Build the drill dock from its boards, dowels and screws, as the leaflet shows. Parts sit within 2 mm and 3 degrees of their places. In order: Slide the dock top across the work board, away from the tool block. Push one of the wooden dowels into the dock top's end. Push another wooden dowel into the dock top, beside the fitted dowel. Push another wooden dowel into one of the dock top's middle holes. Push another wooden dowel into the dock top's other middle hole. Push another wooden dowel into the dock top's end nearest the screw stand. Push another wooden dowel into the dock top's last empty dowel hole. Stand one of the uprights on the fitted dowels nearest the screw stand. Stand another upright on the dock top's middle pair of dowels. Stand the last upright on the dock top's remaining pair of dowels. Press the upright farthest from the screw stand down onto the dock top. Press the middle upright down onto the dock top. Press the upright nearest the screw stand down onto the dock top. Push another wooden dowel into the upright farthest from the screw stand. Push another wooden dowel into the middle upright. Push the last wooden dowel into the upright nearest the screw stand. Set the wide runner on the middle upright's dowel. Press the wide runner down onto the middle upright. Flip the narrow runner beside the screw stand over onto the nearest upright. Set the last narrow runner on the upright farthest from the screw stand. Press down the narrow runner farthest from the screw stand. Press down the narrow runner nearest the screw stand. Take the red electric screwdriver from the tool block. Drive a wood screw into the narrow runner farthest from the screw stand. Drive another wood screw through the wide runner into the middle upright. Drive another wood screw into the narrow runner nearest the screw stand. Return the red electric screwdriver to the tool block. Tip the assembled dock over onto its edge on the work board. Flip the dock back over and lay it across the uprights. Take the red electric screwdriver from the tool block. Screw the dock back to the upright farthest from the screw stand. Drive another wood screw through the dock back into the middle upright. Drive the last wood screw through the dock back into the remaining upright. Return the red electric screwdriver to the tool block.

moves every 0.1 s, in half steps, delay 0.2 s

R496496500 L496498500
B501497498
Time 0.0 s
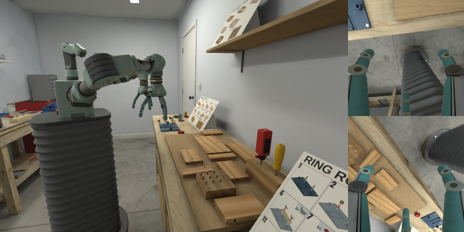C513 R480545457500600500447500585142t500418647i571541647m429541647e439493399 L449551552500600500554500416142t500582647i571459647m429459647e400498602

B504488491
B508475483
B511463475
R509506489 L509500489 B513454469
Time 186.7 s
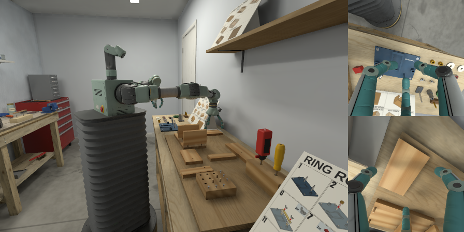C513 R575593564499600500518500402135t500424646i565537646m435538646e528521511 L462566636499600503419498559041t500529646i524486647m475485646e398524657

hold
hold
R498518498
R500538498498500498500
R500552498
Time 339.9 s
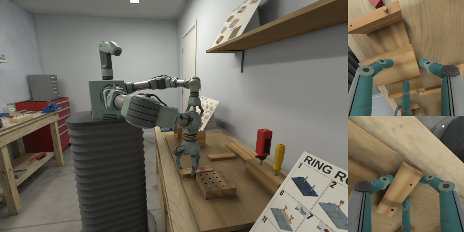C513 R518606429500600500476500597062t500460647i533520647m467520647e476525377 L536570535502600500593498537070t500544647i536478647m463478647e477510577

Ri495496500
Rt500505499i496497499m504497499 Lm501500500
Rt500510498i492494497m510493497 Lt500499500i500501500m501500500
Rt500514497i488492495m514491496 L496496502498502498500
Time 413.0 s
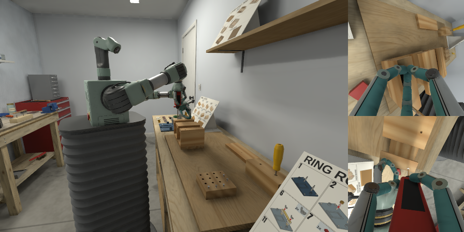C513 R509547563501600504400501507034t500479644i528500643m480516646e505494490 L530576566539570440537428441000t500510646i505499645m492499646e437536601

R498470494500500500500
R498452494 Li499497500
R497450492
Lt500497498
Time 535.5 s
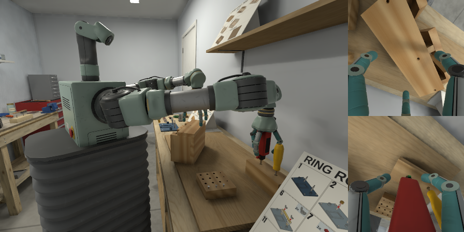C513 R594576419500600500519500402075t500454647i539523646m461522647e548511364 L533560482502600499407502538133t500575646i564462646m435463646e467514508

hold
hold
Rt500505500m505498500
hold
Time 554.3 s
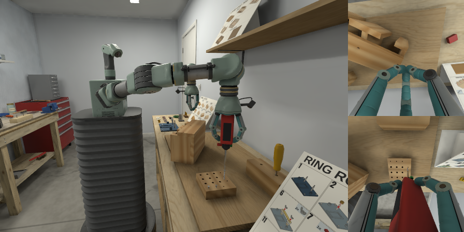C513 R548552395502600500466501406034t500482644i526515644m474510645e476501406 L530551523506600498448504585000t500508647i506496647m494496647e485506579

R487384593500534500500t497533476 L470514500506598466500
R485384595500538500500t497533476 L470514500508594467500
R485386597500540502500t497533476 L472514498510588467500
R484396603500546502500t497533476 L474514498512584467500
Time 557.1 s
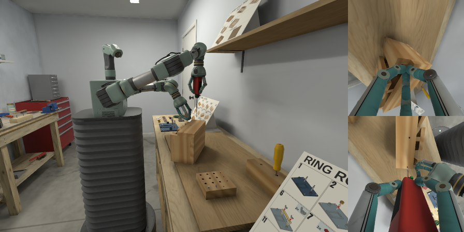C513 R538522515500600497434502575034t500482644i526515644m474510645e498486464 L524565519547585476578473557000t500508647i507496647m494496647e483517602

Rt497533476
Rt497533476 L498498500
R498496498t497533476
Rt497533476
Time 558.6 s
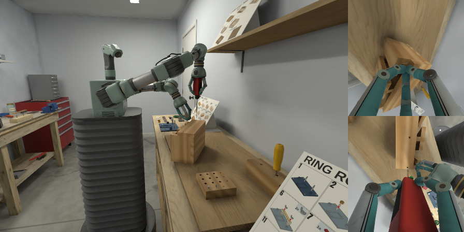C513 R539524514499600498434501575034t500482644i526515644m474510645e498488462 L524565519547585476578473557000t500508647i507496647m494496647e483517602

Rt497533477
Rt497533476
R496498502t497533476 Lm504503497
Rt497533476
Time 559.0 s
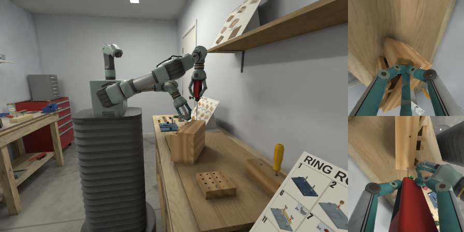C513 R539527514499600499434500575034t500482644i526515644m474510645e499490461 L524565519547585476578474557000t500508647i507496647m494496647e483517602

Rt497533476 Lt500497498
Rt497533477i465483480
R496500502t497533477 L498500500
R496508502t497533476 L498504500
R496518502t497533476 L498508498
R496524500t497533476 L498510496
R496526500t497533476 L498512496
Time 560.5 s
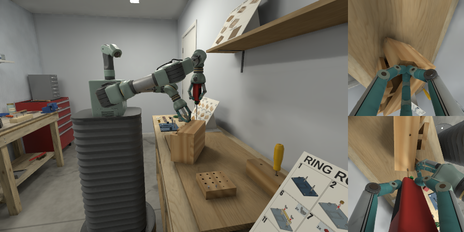C513 R538532514500600500434500575034t500482644i526515644m474510645e501495459 L524569518547585476578473557000t500508646i506497646m493497647e484521601

Lt500497498
R500520500
hold
hold
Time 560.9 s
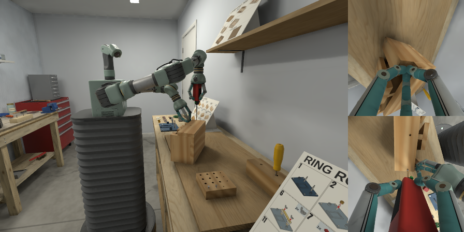C513 R538532514500600499434501575034t500482644i525514644m474510645e501495459 L524569518547585476578473557000t500508646i505497646m493497647e484521601

R500520500 Li497501499
hold
hold
hold
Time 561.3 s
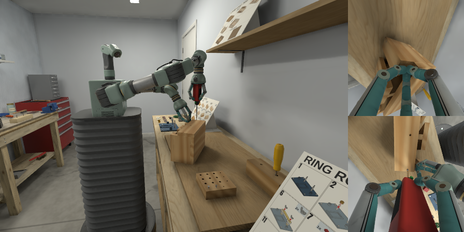C513 R538533514500600499434501575034t500482644i525514644m474510645e501495459 L524569518547585476578473557000t500509646i505497646m493497647e484521601

R500520500
Lm504502497
hold
hold
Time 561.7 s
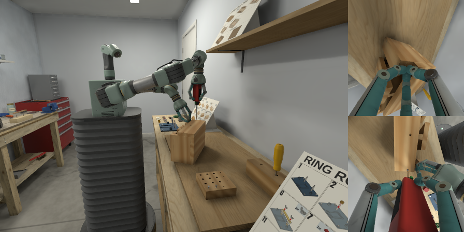C513 R538533514500600499434501575034t500482644i525514644m474510645e501495459 L524569518547585476578473557000t500509646i505497646m493497647e484521601

Lt500497499m504502498
R500520500 Li498501499
hold
hold
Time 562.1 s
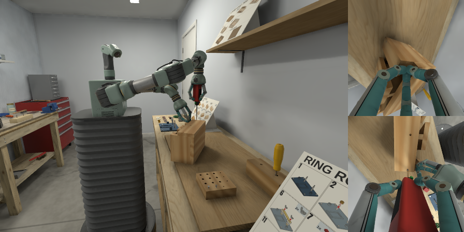C513 R538533514500600499434501575034t500482644i525514644m474510645e501495459 L524569518547585476578473557000t500508646i505497646m493497646e484521601

Lt500498498
hold
hold
R498518500
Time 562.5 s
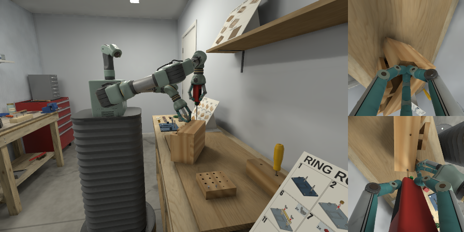C513 R538534514500600499433500575034t500482644i525514644m474510645e501496459 L524569518547585476578473557000t500509646i505497646m492497646e484521601

hold
hold
Lm504502498
hold
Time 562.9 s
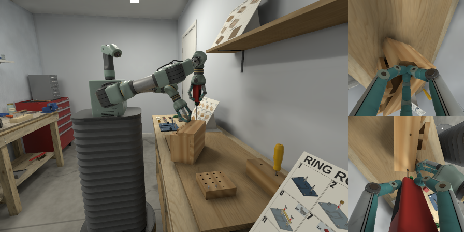C513 R538534514500600499433501575034t500482644i525514644m474510645e501496459 L524569518547585476578473557000t500509646i505497645m492497646e484521601

hold
hold
R500518502
hold
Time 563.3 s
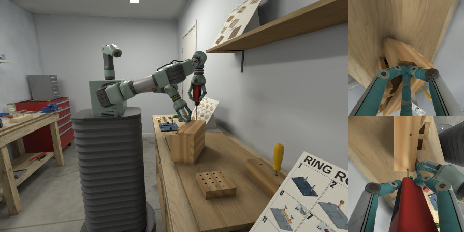C513 R538534514500600499433501575034t500482644i525514644m474510645e501496459 L524569518547585476578473557000t500509646i505497645m492497646e484521601

hold
R498518500 Li498500499
L500504502
R498518500
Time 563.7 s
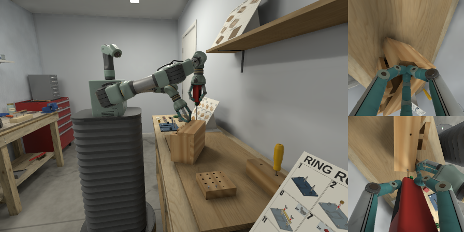C513 R538534514500600499433501575034t500482644i526513644m474510645e501496459 L524569518547585476578473557000t500509646i505497645m492497646e484521601

hold
R500518500 Li499500499
R500520500 Lt500498499
Lm503502498
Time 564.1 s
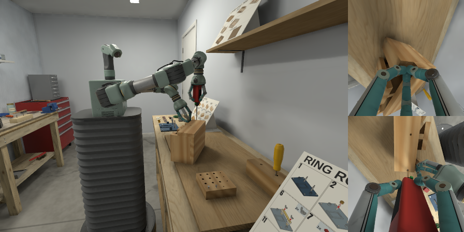C513 R538534514500600499433501575034t500482644i526513644m474510645e501496459 L524569518547585476578473557000t500509646i505497645m492497646e484521601

hold
R498520500
hold
R498520500
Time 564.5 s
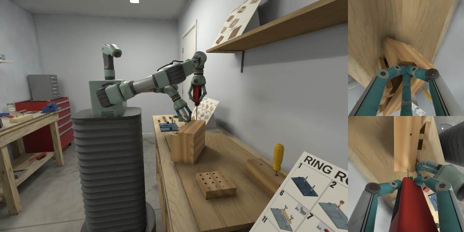C513 R539535514500600499433500574034t500482644i526513644m474510645e501496459 L524570518547585476578473557000t500509646i505497644m492497646e484521601

hold
hold
R498520502
R498522502
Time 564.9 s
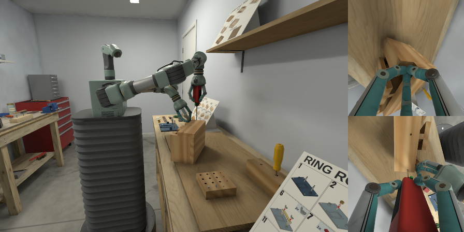C513 R539535514500600499433501574034t500482644i526513644m474510645e501497458 L524570518547585476578473557000t500509646i505497644m492497646e484521601

hold
hold
R498522500
hold
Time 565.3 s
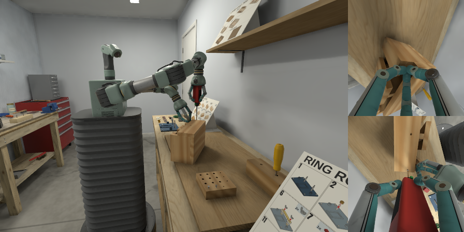C513 R538535514500600499433501574034t500482644i526512644m475510645e501497458 L524570518547585476578473557000t500509646i505497644m492497646e484521601

hold
R500522500
hold
R498522500
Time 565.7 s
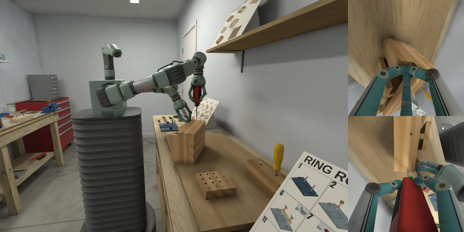C513 R538535514500600499433501574034t500482644i526512644m475510645e501497458 L524570518547585476578473557000t500509646i505497644m492497646e484521601

R498522500
R498522500
R498524500
hold
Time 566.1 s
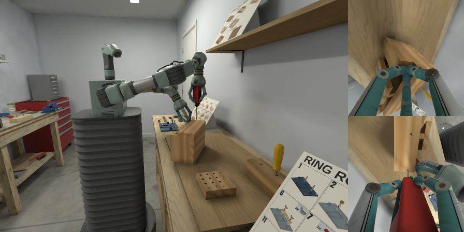C513 R539535514500600499433501574033t500482644i526512644m475511645e501497458 L524570518547585476578473557000t500509646i505497644m492497646e484521601

hold
hold
R498524500
hold
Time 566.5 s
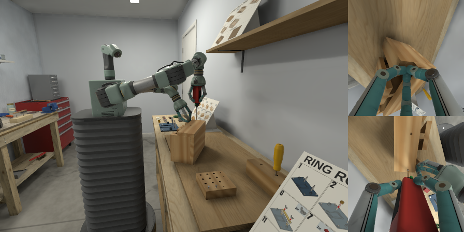C513 R539536514501600500433501574033t500482644i526511644m475511645e501497458 L524570518547585476578473557000t500509646i505497644m492497646e484521601

R498524500
hold
R498524500
hold
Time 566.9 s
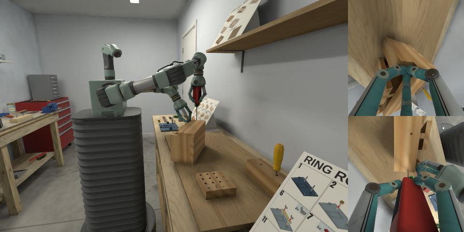C513 R539536514501600500433501574033t500482644i526511644m475511645e502497458 L524570518547585476578473557000t500509646i505497644m492497646e484521601

R498526500
hold
hold
Lm504502498
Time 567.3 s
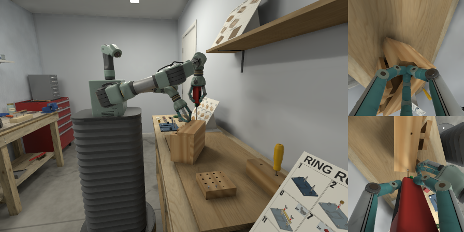C513 R539536514501600500433501574033t500482644i526511644m475511645e502498458 L524570518547585476578473557000t500509646i505497644m492497646e484521601

R498526498
hold
R498526500
R498526500
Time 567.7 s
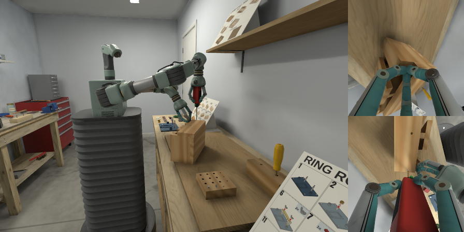C513 R539536514501600500433501574033t500482644i527510643m475512645e502498458 L524570518547585476578473557000t500509646i505497644m492497646e484521601

hold
hold
hold
hold
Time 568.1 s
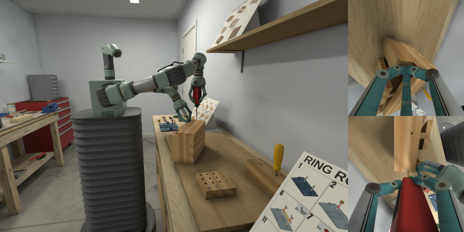C513 R539536514501600500433501574033t500482644i527510643m476512645e502498458 L524570518547585476578473557000t500509646i505497644m492497646e484521601

hold
hold
hold
hold
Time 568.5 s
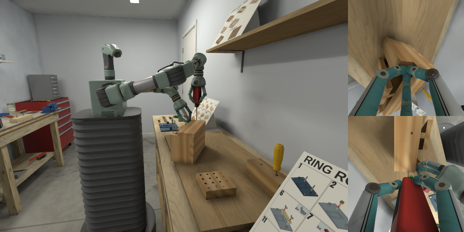C513 R539536514501600500433501574033t500482644i527509643m476512645e502498458 L524570518547585476578473557000t500509646i505497644m492497646e484521601

hold
hold
hold
hold
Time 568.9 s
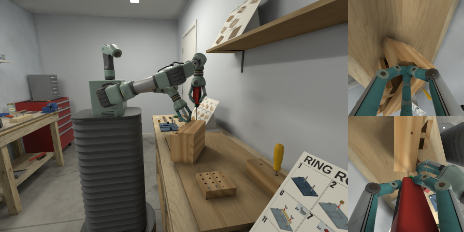C513 R539537514501600500433501574033t500482644i527509643m476513645e502498458 L524570518547585476578473557000t500509646i505497644m492497646e484521601

hold
hold
hold
hold
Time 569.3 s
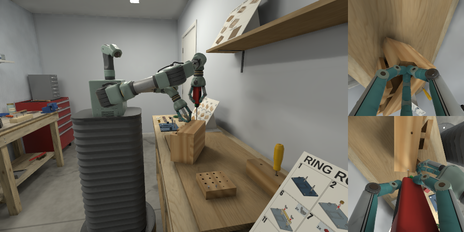C513 R539537514501600500433501574033t500482644i527509643m476513645e502498458 L524570518547585476578473557000t500509646i505497644m492497646e484521601

hold
hold
hold
R496522498
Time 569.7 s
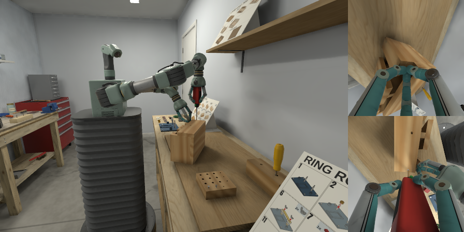C513 R539537514501600500433501574033t500482644i527509643m476513645e502498458 L524570518547585476578473557000t500509646i505497644m492497646e484521601

hold
hold
hold
hold
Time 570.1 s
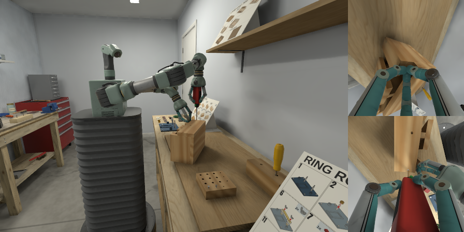C513 R539537514501600500433501574033t500482644i527508643m476513645e502498458 L524570518547585476578473557000t500509646i505497644m492497646e484521601

hold
hold
hold
hold
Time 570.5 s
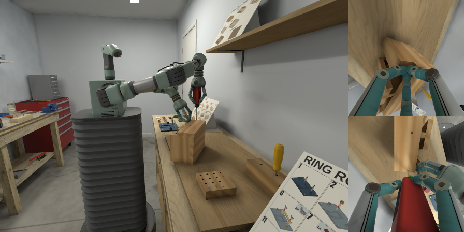C513 R539537514501600500433501574033t500482644i527508643m476513645e502498458 L524570518547585476578473557000t500509646i505497644m492497646e484521601

hold
R496500500498504502500
R494476498500502502500
R496456478 Lm503502498
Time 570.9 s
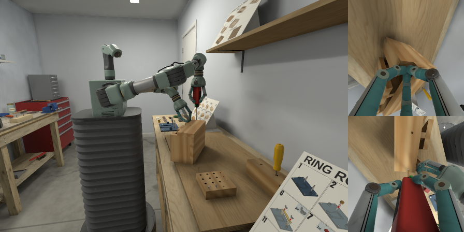C513 R539537514501600500433501574033t500483644i527508643m476513645e502498458 L524570518547585476578473557000t500509646i505497644m492497646e484521601

R496442452
R498442412
R498454384
R500464366
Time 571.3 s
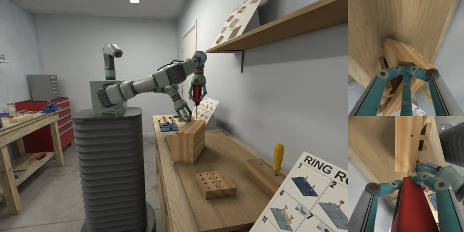C513 R539533512501600500433500574033t500483644i527508643m476513645e500495456 L525570518547585476578474557000t500509646i505497644m492497646e484521601

R500470360
R500476358e463496405 Li499500500
R501482356
R503488356
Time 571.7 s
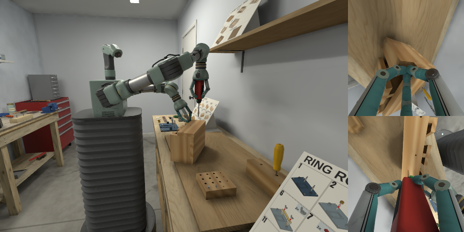C513 R539526492501600500433500575033t500483644i527508643m476513645e495491441 L525570518547585476578473557000t500509646i505497644m492498646e484521601

R503492354
R501494354
R501494354
R501496354
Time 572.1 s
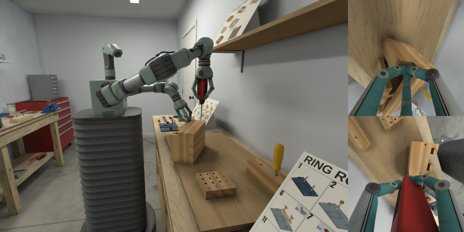C513 R539525468500600500433500574033t500483644i527508643m476513645e488490426 L525570518547585476578473557000t500509646i505497644m492498646e484520601

R501496356i459482469m547475456
R502502358
R502510362 Lm504501498
R502524368
